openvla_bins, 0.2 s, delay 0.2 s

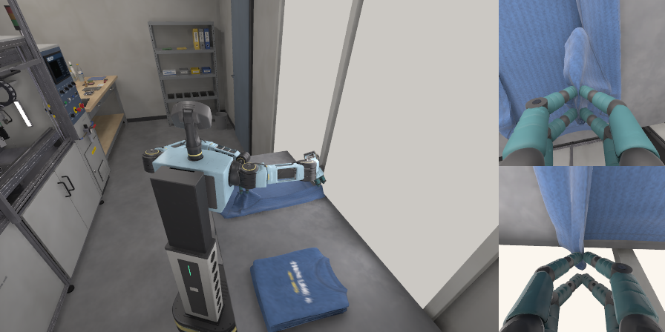R 456 109 1463, 42 73 54, -26 -48 84, 0, tips 18 -6 132, 19 9 132, -19 5 132, -19 -5 131. L -33 155 1372, 1 88 47, 13 46 -88, 0, tips 19 3 131, 19 -12 131, -19 -13 130, -19 4 132. Base. Camera 1810, 1 -83 -56

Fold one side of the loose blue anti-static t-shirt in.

127 132 138 124 129 127 0 128 128 128 128 127 128 128 128 128 128 128 128 126 132 139 124 130 129 0 128 128 128 128 128 128 128 128 128 128 128 128 128 128 128
